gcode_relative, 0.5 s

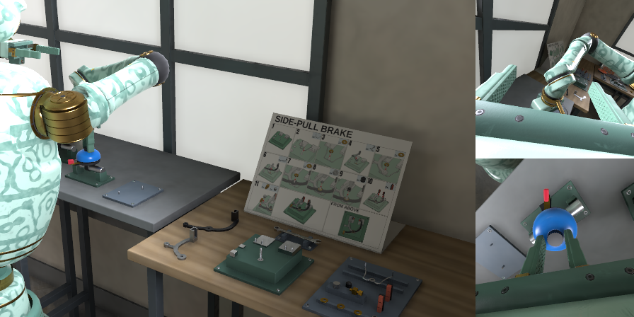R 442 -19 948, 0 1 -100, 57 82 1, 29. L 452 118 1223, 20 -98 -7, -97 -20 12, 110. Base. Camera -1049 -1130 1647, 86 35 -37, 39 -92 2

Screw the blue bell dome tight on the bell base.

T1 G91 G1 X-0.5 Y0.6 Z-0.6 A0.1 B-0.6 C55.9 S29.0
